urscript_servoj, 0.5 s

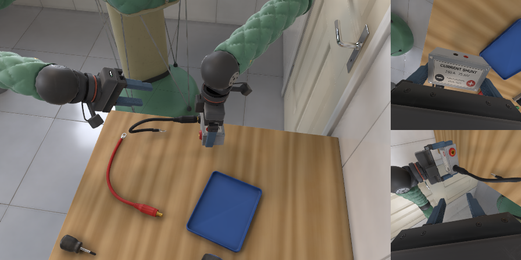R joints 79 68 -75 108 -46 57 -142, 739 -275 1019, 8 85 -52, -16 -50 -85, 50. L joints 92 14 -93 81 95 -82 132, 841 -136 911, -1 -12 -99, 91 -41 4, 100. Torso joints 579. Camera 1307 -417 1639, -53 27 -81, 47 88 0
servoj([1.3703, 1.1899, -1.3104, 1.8819, -0.8027, 0.9918, -2.4838]) # right
rq_move(139) # right
servoj([1.6017, 0.2467, -1.6184, 1.4201, 1.6500, -1.4233, 2.3090]) # left
rq_move(23) # left
set_torso([0.579])

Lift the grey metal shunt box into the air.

servoj([1.2373, 1.0851, -1.2195, 1.7740, -0.5496, 0.8357, -2.6566]) # right
servoj([1.5787, 0.3399, -1.4834, 1.4075, 1.7159, -1.3698, 1.8956]) # left
rq_move(47) # left
